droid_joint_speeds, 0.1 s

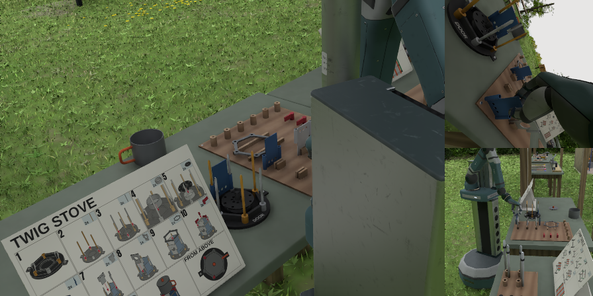R joints -84 35 132 -38 -34, 114 493 74, 37 26 -89, -36 92 13, 14, tips 15 32 124, 21 61 125, 4 61 125. Torso joints 655. Base. Camera -447 -425 737, 28 83 -49, 93 -37 -10

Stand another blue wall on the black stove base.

[0.00, 0.00, 0.00, 0.00, 0.00, 0.91, 0.000, 0.052, -0.001, 0.000, -0.051, 0.000, 0.000, -0.049, 0.001, 0.000, 0.000, 0.000, 0.00]
